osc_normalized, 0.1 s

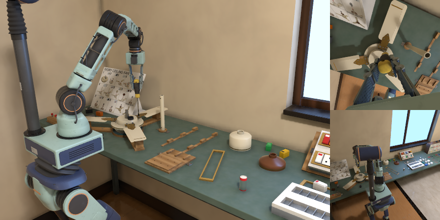R 528 139 257, 1 2 -100, 58 -81 -1, 31. Base. Camera -651 -1167 689, 69 65 -31, 67 -74 -3

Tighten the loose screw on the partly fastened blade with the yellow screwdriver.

[0.001, 0.001, -0.013, 0.000, 0.000, 0.000, 0.68, 0.000, 0.000, 0.000]
